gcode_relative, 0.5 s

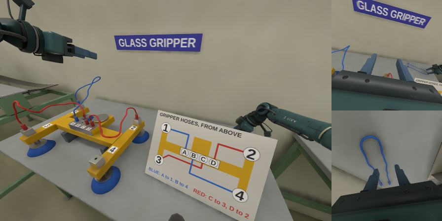R 623 -335 73, 22 37 -90, -85 52 1, 44. L 537 327 483, 89 -31 -34, -33 -94 -1, 56. Base. Camera 119 7 522, 85 7 -52, 8 -100 0

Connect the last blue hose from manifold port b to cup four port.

T1 G91 G1 X1.7 Y-0.8 Z-10.9 A0.0 B0.0 C0.0 S39.0
